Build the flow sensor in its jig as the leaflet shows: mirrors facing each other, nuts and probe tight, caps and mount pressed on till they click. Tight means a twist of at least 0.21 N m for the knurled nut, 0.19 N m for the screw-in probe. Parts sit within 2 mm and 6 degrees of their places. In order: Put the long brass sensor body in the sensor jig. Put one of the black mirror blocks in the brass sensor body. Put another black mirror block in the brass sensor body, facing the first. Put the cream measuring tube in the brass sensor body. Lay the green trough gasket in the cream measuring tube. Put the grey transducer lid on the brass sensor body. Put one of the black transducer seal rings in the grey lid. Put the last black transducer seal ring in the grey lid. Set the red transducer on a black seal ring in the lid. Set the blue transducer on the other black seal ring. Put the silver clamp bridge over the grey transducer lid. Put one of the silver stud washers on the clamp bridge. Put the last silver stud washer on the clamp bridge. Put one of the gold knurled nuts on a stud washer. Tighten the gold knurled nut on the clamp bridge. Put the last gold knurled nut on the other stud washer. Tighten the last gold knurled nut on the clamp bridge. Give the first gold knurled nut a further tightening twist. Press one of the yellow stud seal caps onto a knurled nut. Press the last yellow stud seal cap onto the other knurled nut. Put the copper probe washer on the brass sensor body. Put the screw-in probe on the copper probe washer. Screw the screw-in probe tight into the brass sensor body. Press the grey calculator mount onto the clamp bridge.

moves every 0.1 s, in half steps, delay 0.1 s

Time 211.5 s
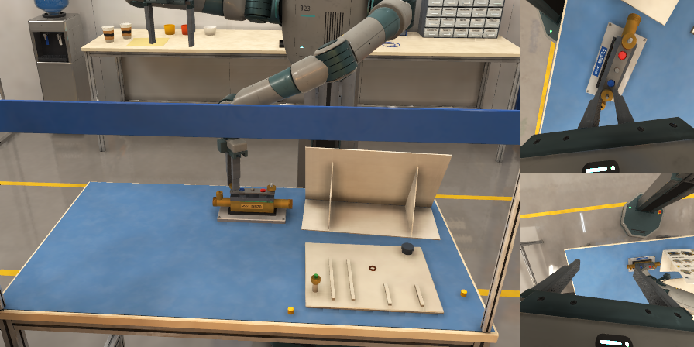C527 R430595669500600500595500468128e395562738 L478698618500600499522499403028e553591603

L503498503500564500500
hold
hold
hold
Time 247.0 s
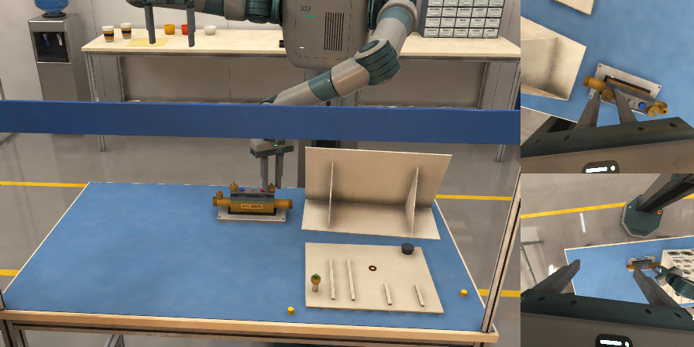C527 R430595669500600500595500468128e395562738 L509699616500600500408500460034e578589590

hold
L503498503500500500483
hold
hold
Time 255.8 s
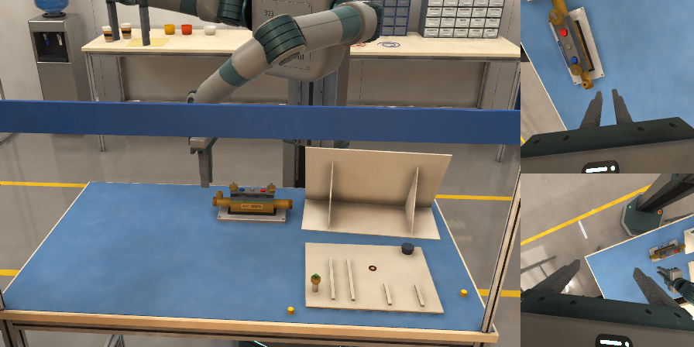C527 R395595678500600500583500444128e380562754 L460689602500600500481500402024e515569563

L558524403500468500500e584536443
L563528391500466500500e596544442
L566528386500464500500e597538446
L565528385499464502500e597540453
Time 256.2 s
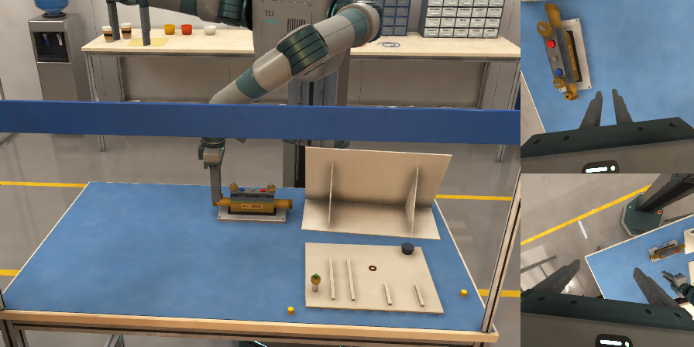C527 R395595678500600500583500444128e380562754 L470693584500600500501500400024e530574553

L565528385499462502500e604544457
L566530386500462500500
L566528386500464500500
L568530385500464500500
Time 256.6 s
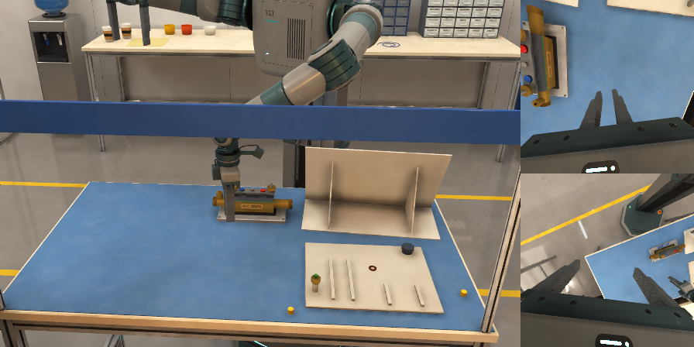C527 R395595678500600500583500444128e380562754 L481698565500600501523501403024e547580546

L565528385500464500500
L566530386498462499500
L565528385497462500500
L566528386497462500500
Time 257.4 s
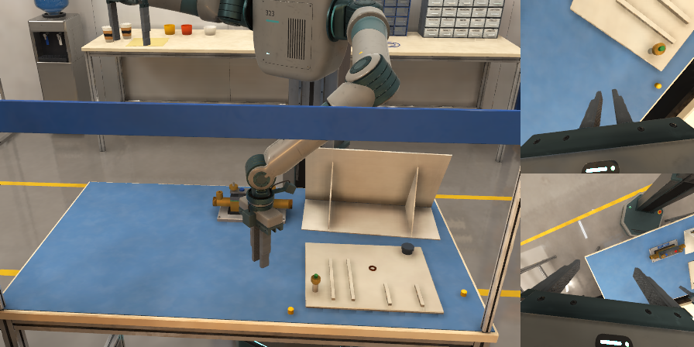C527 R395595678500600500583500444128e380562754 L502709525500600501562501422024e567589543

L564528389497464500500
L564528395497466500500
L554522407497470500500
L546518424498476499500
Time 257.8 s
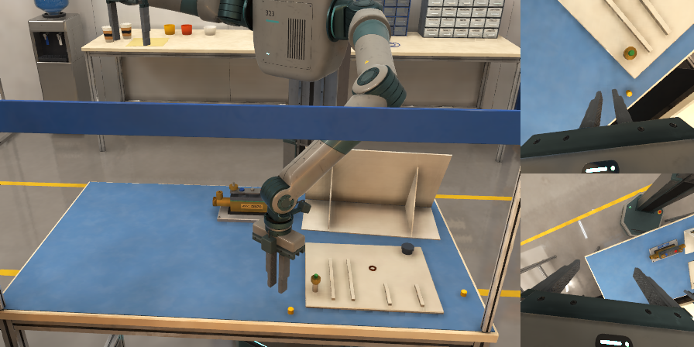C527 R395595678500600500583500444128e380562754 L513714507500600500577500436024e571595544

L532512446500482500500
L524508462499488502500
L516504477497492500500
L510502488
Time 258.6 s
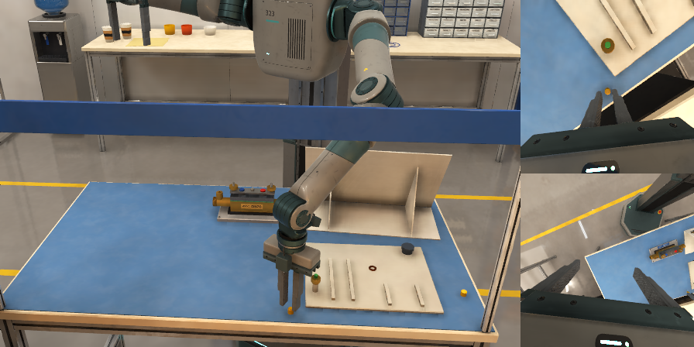C527 R395595678500600500583500444128e380562754 L517716498500600500583500444024e570600545

hold
L503498503500494500500
L503500503500488500500
L505502504500482500500
L505506504502476501500
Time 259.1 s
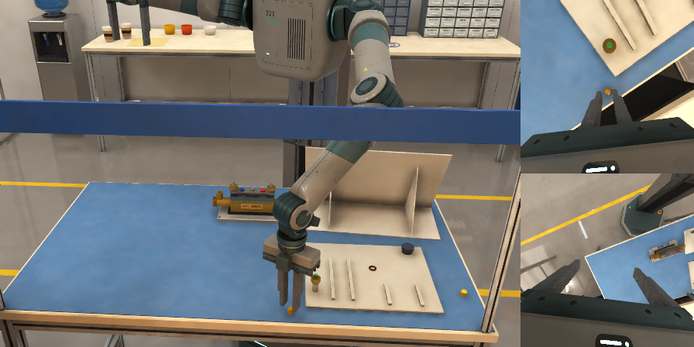C527 R395595678500600500583500444128e380562754 L518716498500600500586500448024e570600545

L507512504502476501500
L506516502500480500500
L505520504
L503520503
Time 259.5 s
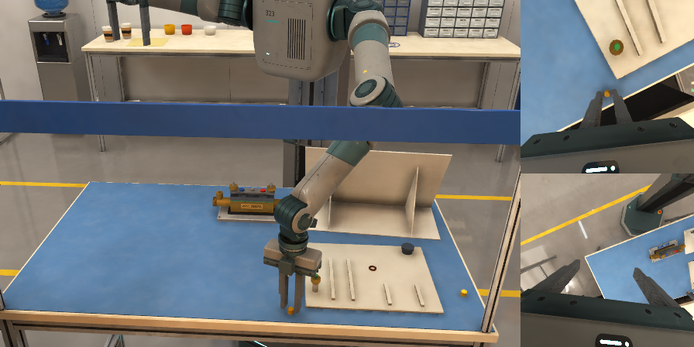C527 R395595678500600500583500444128e380562754 L518719498500600500591500459024e569602546

L502514501
hold
hold
hold
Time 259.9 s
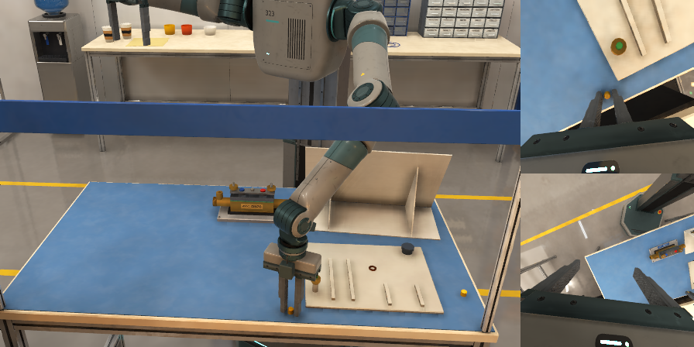C527 R395595678500600500583500444128e380562754 L518721498500600500591500459024e568604546

L503498503500500500483
hold
hold
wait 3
L502484501
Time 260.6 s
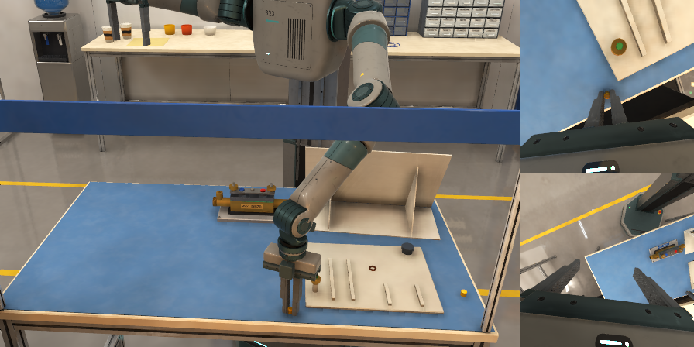C527 R395595678500600500583500444128e380562754 L518721498500600500591500459014e568604546

L502468501
L498446512e513452487
L495430527
L484428560
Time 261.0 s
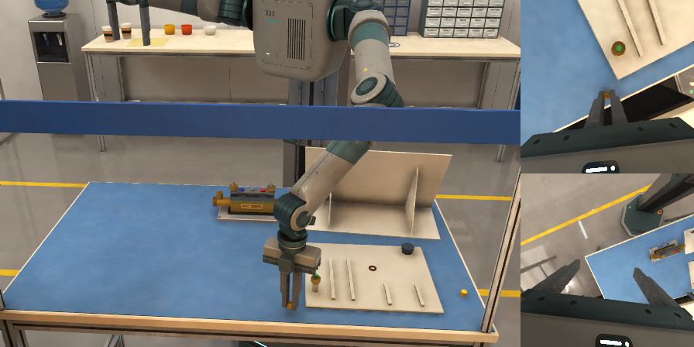C527 R395595678500600500583500444128e380562754 L517714500500600499591500459014e571596544

L475436589
L470450613e520454491
L464462624e517474496
L463470628e507482498
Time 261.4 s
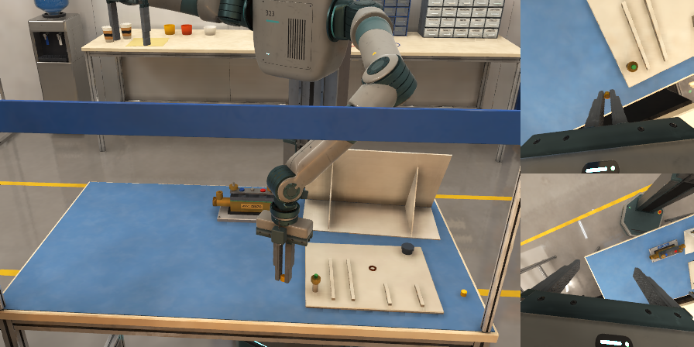C527 R395595678500600500583500444128e380563754 L512705516500600499591500459014e576586542

L460476628e486482498
L460476628
L462478630
L463478631
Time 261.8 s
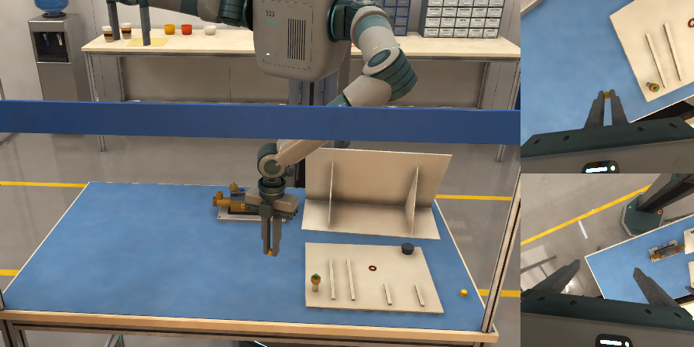C527 R395595678500600500583500444128e380563754 L505701538500600499591500459014e574583542

L462478630
L462478630
L462478630e440494507
L462478630e435496509
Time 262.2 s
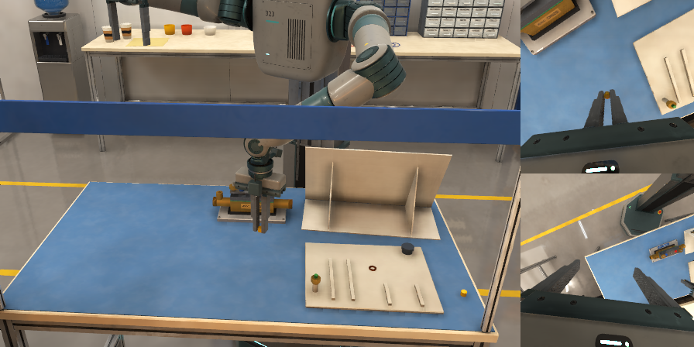C527 R395595678500600500583500444128e380563754 L498697560500600500591500460014e566581543

L462478627e427498512
L463480628
L463480628
L462478630
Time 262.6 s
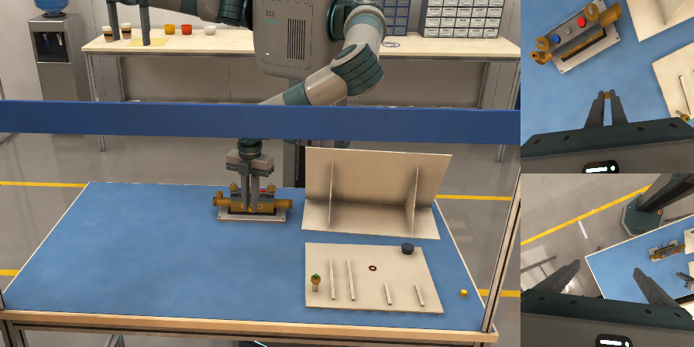C527 R395595678500600500583500444128e380563754 L491694582500600500591500460014e553581545

L463478628
L463478625
L464480621e410510536
L470482608e415510539
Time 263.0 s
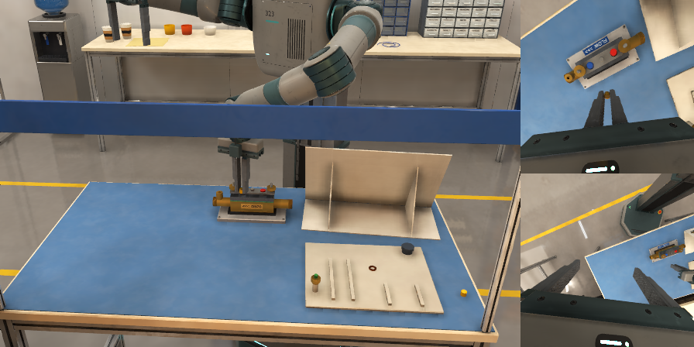C527 R395595678500600500583500444128e380562754 L484690603500600500591500460014e537584550

L476488592e429510535
L482494568
L489500548502500501500
L494502529
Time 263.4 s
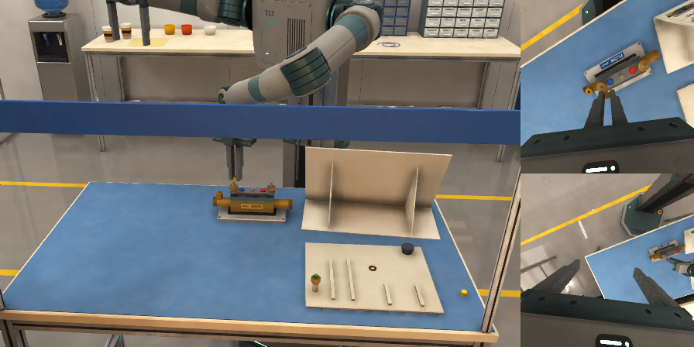C527 R395595678500600500583500444128e380562754 L480689616500600500591500460014e527585556

L498504514
hold
L503502503
hold
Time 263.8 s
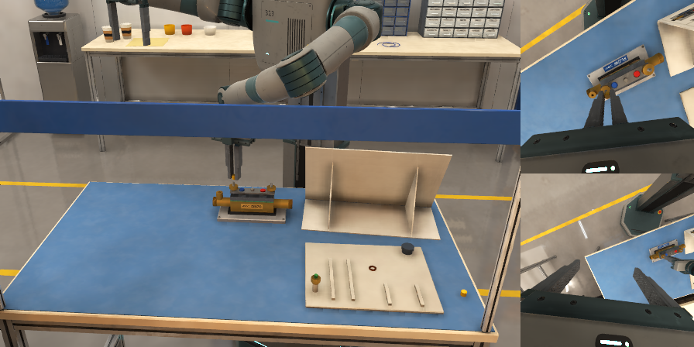C527 R395595678500600500583500444128e380562754 L479690618500600500591500459014e526587557

hold
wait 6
L499506502
L496512502499502502500
L496516502
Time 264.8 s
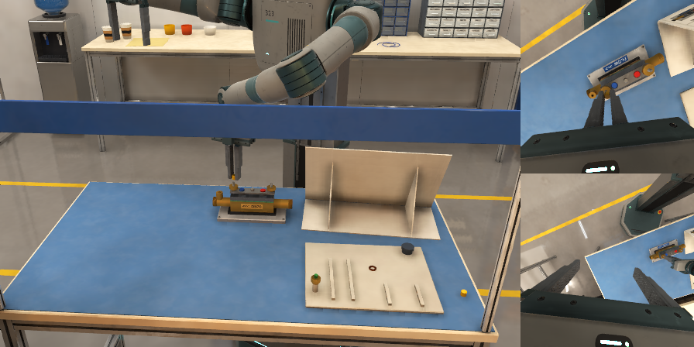C527 R395595678500600500583500444128e380562754 L479690618500600500591500459014e525587557

L499516502
L502518501
L503520500
L503518500
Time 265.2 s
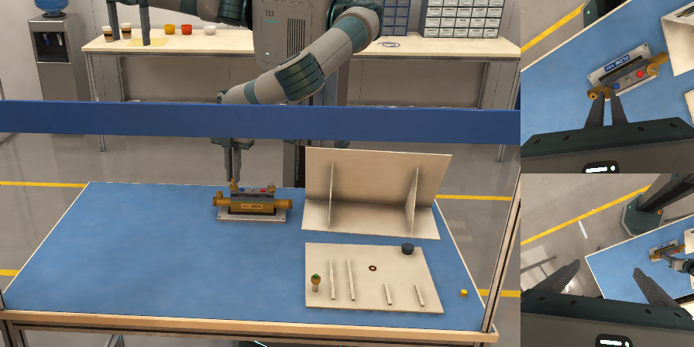C527 R395595678500600500583500444128e380562754 L478694619500600500591500459014e525590558

L503516500500500500500
hold
hold
hold
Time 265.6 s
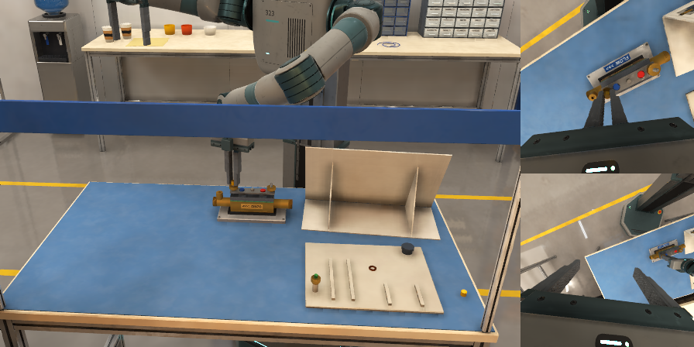C527 R395595678500600500583500444128e380562754 L478695618500600500591500459014e525591558

hold
L503506500
L503504500
L502500501
L502496501
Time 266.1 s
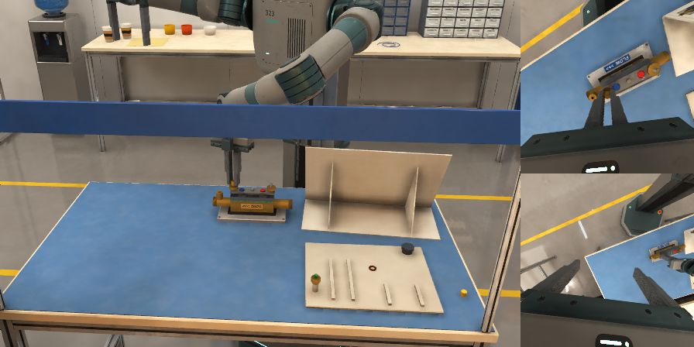C527 R395595678500600500583500444128e380562754 L478695618500600500591500459014e525591558

hold
hold
hold
L503496500500500500514
L503496500500500500507
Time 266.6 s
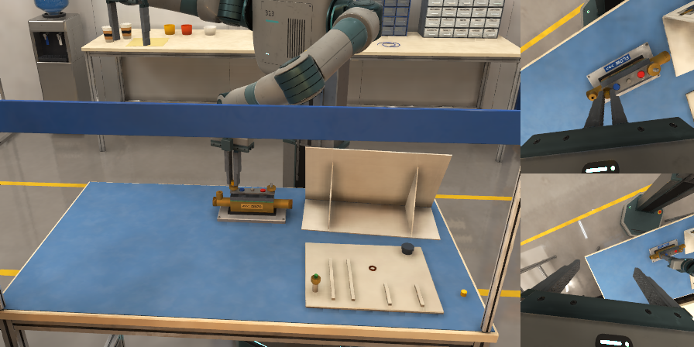C527 R395595678500600500583500444128e380562754 L478695618500600500591500459014e525591558

hold
hold
hold
hold
L503496503
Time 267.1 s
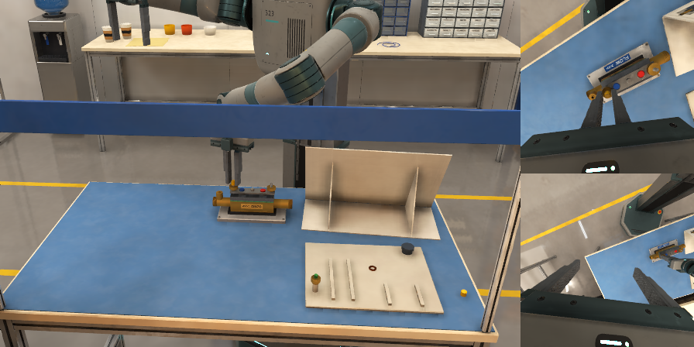C527 R395595678500600500583500444128e380562754 L478695618500600500591500459021e525590558

L503484503
L506468499
L513458487
L527456471500498500500
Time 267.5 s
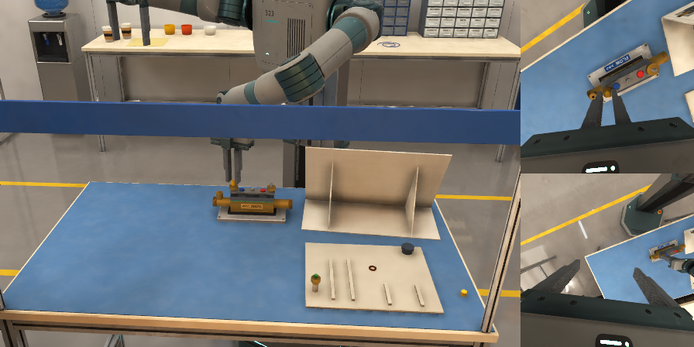C527 R395595678500600500583500444128e380562754 L478692618500600500591500459021e526587557

L549468445500496500500e558460465
L570486420500494500503
L585504402500494500500
L593514395500492500500
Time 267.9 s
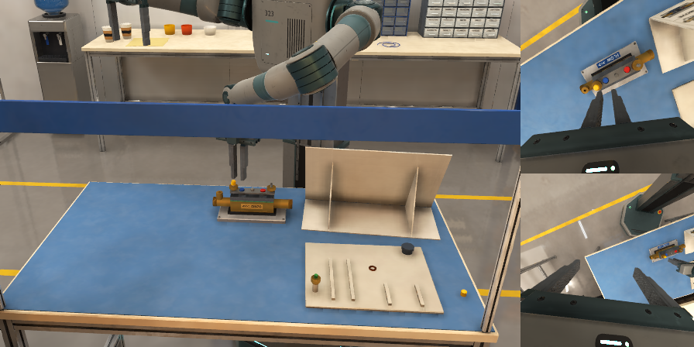C527 R395595678500600500583500444128e380562753 L487687608500600500592500461024e540582549

L594518394500492500500
L593520395498492499500e626490467
L590522395498494499500e623488475
L591522394498494499500e632502483
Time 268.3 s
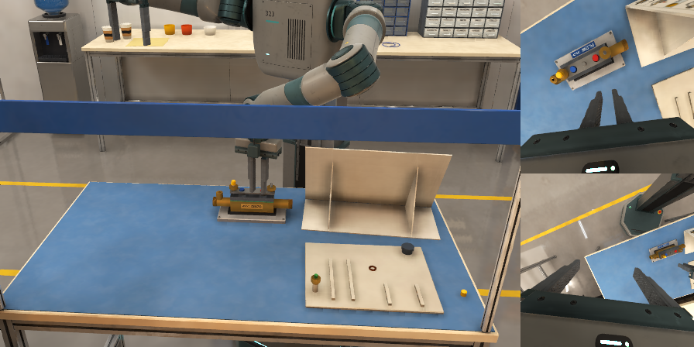C527 R395595678500600500583500444128e380562754 L502690590500600500594500465024e562580543

L591522394500492500500e644516490
L594522394500492500500e639508496
L593522392500492500500e634514505
L593522392500494500500e628518513
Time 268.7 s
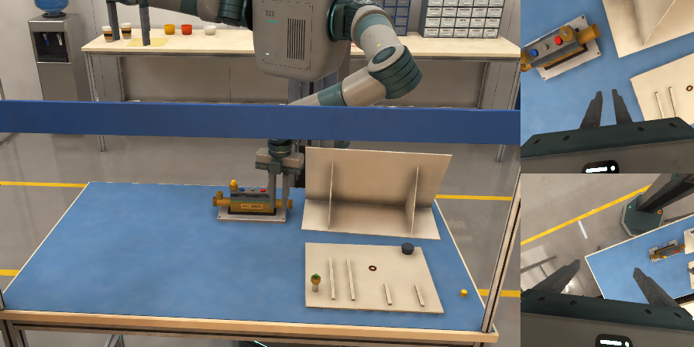C527 R395595678500600500583500444128e380563754 L517694572500600500595500469024e586582542

L593522392498492499500e616514517
L594522394498492499500e600504518
L593520392497492500500e584494518
L593520395499492502500
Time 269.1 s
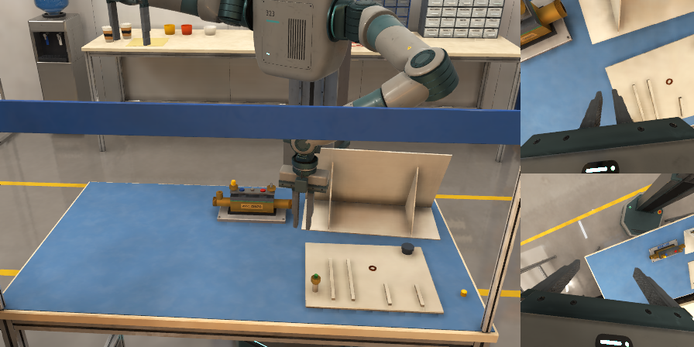C527 R395595678500600500583500444128e380563754 L533698553500600501596500473024e605583545

L596520398
L602522403498494499500e576514527
L608522411498492499500
L615522419498492499500
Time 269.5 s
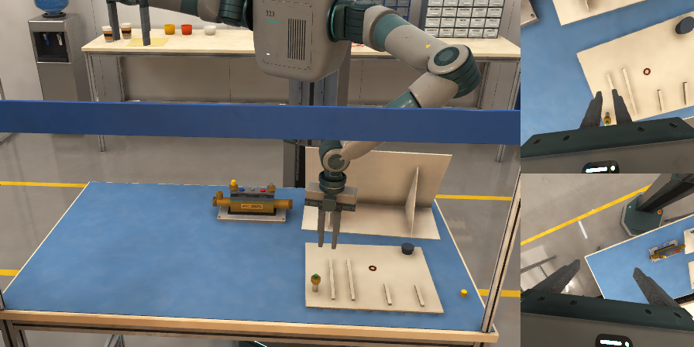C527 R395595678500600500583500444128e380562754 L549702536500600500597500477024e619585550

L620522428497492500500
L625520438497492500500
L629520446499492502500
L634520455500492500500
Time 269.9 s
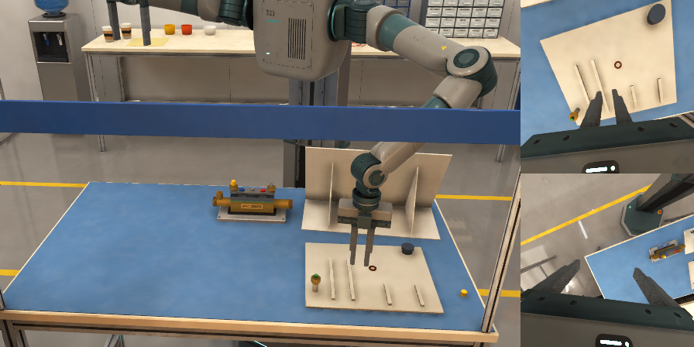C527 R395595678500600500583500444128e380562754 L570706523500600500598500481024e631585555

L636522465500494500500
L638520475498494499500e554498535
L639520480498492499500e551500535
L639520483498492499500e547496534
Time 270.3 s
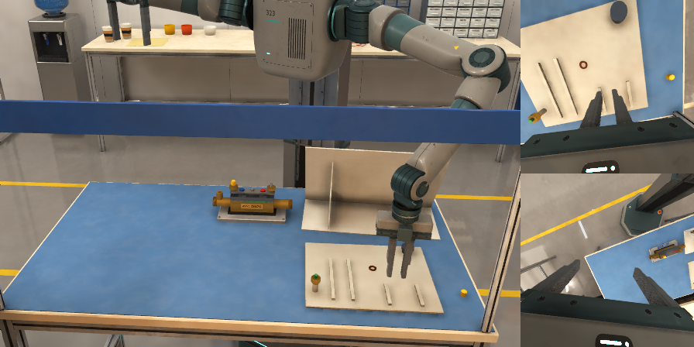C527 R396595678500600500583500444128e380562754 L593710517499600500599501485024e641586562

L638520485498492499500
L634520487500494500500
L617516488500494500500
L601514491
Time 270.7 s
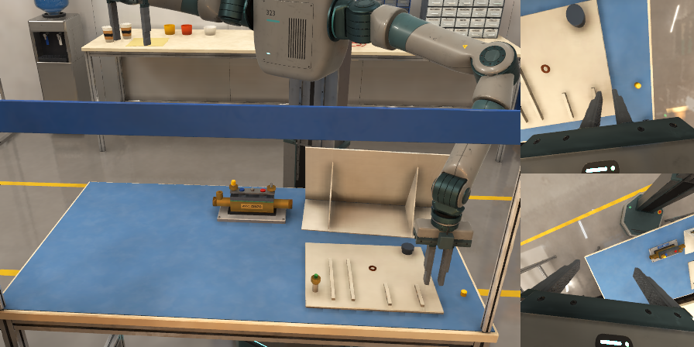C527 R396595678500600500583500444128e380562754 L616714515499600500599501490024e647586567

L576510493498496499500
L556506495
L534502497
L520500498
